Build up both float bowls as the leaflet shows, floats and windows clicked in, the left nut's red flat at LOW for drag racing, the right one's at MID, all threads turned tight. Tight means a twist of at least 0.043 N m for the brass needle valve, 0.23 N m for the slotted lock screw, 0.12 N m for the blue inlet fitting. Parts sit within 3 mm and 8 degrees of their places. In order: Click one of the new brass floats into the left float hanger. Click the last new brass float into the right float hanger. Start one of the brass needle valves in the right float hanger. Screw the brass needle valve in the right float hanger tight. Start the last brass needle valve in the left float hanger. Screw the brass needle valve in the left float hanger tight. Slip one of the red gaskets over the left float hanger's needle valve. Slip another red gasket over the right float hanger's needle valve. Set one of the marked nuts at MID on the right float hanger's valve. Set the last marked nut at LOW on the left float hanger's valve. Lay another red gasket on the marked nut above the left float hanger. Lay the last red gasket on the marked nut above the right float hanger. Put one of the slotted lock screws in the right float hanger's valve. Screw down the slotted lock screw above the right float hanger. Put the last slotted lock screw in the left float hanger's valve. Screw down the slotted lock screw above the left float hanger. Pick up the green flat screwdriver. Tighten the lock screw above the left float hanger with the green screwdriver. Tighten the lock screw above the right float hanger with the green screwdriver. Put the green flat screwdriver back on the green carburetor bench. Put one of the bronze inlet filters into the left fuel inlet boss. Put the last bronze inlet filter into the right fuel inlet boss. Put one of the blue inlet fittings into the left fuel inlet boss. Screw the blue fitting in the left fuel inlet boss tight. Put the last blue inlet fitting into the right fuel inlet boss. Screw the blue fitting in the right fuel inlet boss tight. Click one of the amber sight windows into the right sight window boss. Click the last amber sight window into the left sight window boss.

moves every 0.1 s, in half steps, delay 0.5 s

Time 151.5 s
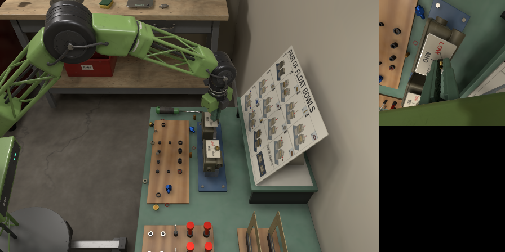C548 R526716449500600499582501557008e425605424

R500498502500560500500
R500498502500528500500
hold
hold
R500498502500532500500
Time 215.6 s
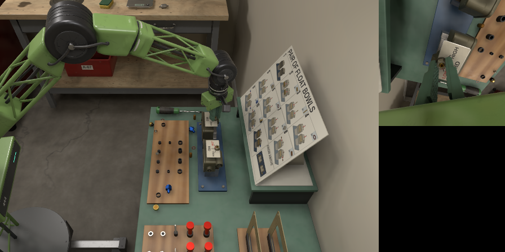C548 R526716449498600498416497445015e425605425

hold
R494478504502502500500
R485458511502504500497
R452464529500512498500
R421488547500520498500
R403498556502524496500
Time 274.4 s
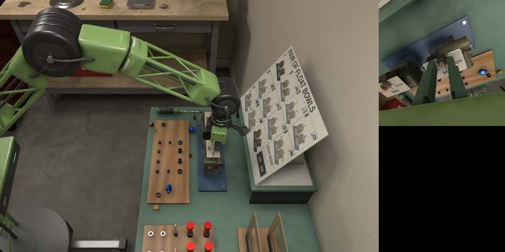C548 R527714413500600500486500401021e423600404

hold
R500498500500514500500
R500498500500544500500
R500498500500568500500
R500498500500578500500
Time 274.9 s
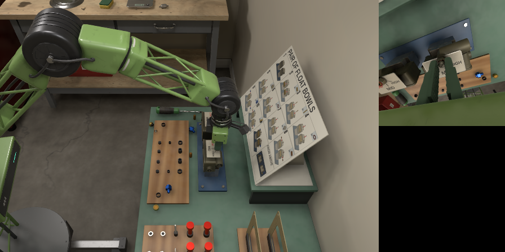C548 R527714413500600500490500401014e423600404

R500498500500578500500
R500498500500578500500
R500498500500578500500
R500498500500578500500
R500498500500578500500
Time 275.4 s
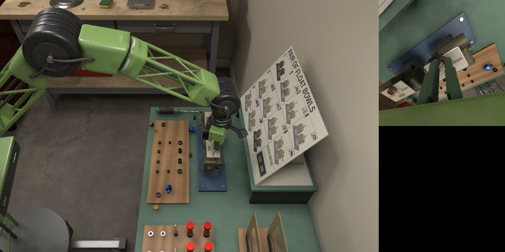C548 R527714413500600500461500408013e423600404

R500498502500578500500
R500498502500578500500
R502498502500578500500
R502498500500578500500
R502498500500578500500
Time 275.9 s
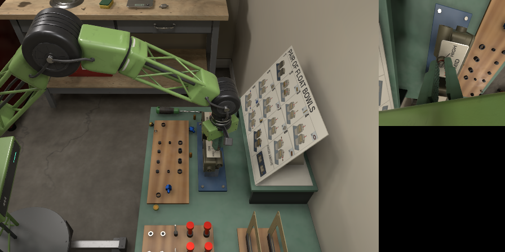C548 R527714412500600500408500460013e423600404

R502498502500578500500
R502498502500578498500
R502498502500578498500
R502498500500578498500
R502498500500578500500
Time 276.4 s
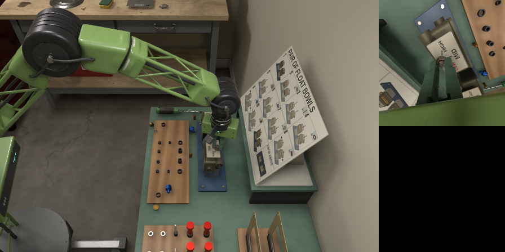C548 R527714412500600500404500527013e423600404

R502498500502578500500
R502498500502578498500
R502498500500578498500
R502498500500578500500
R502498500500578500500
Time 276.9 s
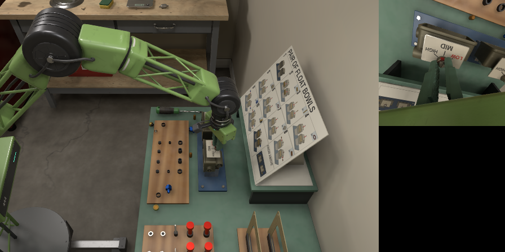C548 R526714413500600499455501589013e423600404

R502498500500578500500
R502498500500578500500
R502498500500578498500
R502498500500578498500
R502498500500578500500
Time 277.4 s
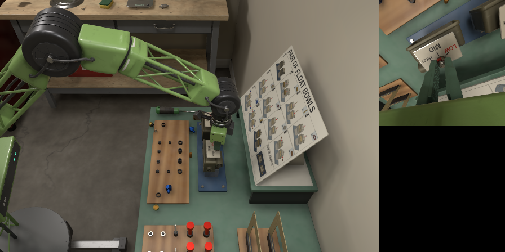C548 R526714413500600500528500596013e423600404

R502498500500578500500
R502498500500578500500
R502498500500578500500
R502498500500580500500
R502498500500580498500
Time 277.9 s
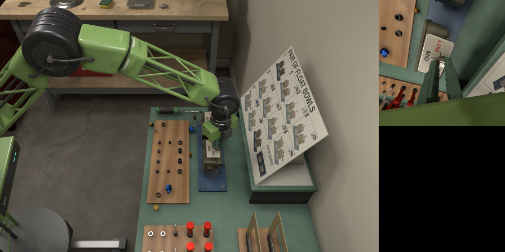C548 R527714413500600500586500551013e423600404

R502498500500560498500
R502498500500526500500
R502498500500506500500
hold
hold
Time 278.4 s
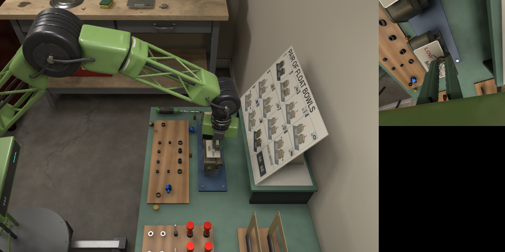C548 R527714413500600500597501477013e423600404

R502498500500532500500
R502498500500566500500
R502498500500578500500
R502498500500578498500
R502498500498576498500
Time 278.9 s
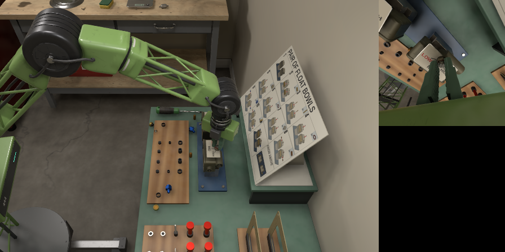C548 R527714413500600500587500451013e423600404

R500498500500552500500
hold
hold
R500498500500500500510
R500498500500500500508
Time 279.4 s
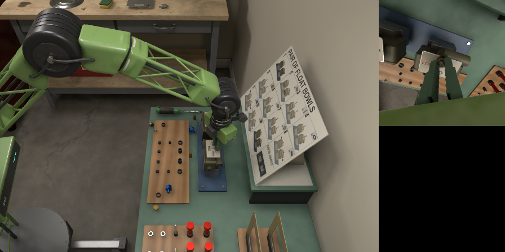C548 R527714413500600500549500413013e423600404

hold
hold
R500500500500498500500
R500500500500474500500
R500498500500442500500
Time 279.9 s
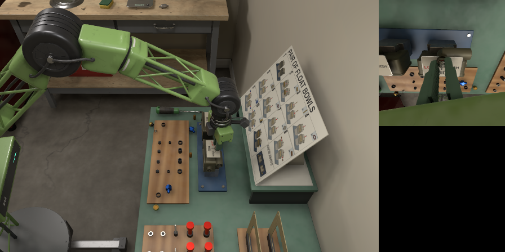C548 R527714413500600500528500404015e423600404

R500498500500424500500
R500498500500422500500
R500500500500422500500
R500500500500422500500
R500500500500422500500
